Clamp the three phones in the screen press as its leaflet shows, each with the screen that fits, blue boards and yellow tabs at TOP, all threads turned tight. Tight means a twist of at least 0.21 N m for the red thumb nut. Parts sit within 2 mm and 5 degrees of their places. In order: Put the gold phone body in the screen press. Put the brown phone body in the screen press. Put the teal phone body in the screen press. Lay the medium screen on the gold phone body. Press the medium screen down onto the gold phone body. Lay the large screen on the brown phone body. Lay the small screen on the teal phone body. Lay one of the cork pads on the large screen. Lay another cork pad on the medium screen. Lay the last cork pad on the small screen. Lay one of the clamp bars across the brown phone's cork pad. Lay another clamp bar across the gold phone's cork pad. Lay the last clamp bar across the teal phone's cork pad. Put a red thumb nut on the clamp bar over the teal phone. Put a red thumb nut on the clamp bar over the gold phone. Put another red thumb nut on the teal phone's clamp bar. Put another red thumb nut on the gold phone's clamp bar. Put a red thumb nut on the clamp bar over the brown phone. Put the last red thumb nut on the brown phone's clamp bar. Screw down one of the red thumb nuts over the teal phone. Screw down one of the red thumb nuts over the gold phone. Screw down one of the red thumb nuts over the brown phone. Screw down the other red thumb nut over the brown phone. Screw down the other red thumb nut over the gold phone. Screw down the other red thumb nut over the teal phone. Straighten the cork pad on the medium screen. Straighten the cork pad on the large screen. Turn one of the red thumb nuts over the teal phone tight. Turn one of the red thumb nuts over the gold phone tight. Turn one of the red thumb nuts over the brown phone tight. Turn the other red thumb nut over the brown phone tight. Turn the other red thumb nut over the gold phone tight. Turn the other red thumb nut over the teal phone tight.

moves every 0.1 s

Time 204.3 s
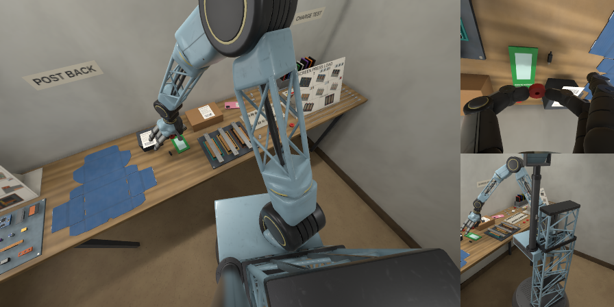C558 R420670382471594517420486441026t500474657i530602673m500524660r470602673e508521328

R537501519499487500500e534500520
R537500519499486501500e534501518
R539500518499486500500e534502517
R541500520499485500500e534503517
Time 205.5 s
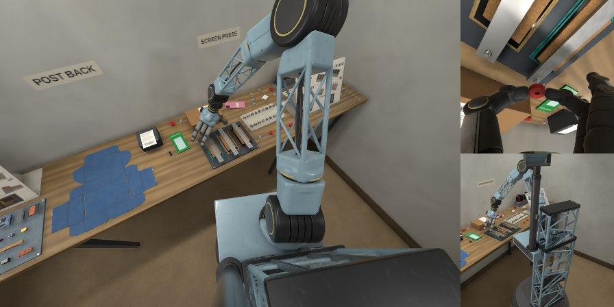C558 R463684403465594495465482408026t500474657i530601673m500523660r470600674e541532353

R499507500
Ri500499500m500496499
Rt500502500i500502499m500498500r500503499
Ri500505497r500506497
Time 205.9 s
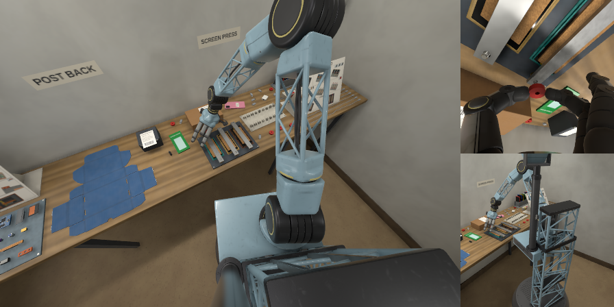C558 R463686403466594496464483408026t500474658i530602673m500524660r470602673e541533354

Ri500507496m500497499r500507496
Ri500506496r500506496
hold
Ri500503498r500503498
hold
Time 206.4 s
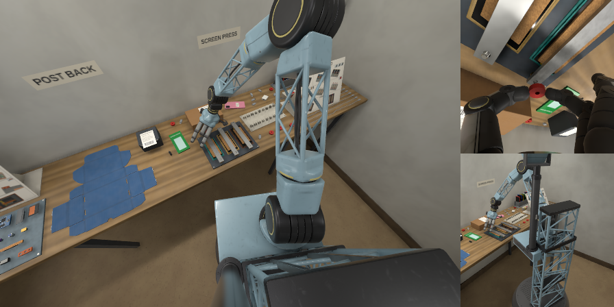C558 R463686403466594496464483408026t500474658i530608669m500524660r470608669e541533354

hold
R498504500
R496509501
R496511502
R499508501
